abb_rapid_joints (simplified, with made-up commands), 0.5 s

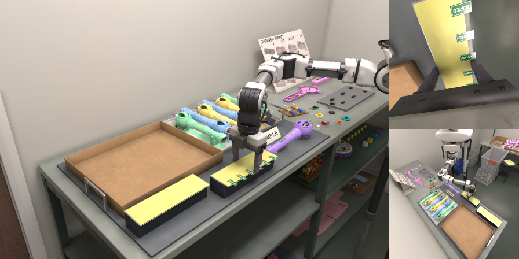R joints 11 89 -90 95 -91 90 -154, 673 319 70, 0 -1 -100, -85 52 -1, 75. Torso joints 670. Base. Camera 579 1234 663, 25 -85 -46, -96 -28 0
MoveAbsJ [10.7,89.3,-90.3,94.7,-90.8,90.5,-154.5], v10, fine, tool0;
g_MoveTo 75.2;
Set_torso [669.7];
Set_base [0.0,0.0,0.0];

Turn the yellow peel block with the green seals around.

MoveAbsJ [10.7,89.9,-90.0,94.7,-90.2,90.8,-153.4], v10, fine, tool0;
g_MoveTo 62.1;
